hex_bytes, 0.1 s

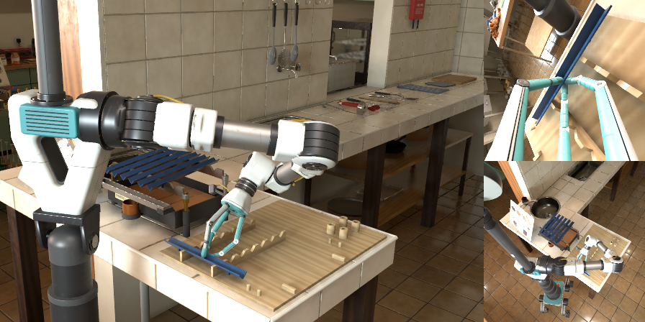R -80 708 1347, -47 71 -52, 47 71 53, 0, tips 0 -9 198, 4 2 199, -4 2 198. Base. Camera 743, 1 31 95, 100 -2 0

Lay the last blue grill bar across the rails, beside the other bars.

8027AC7A3800800800F5D800800800800800800800800800800800800
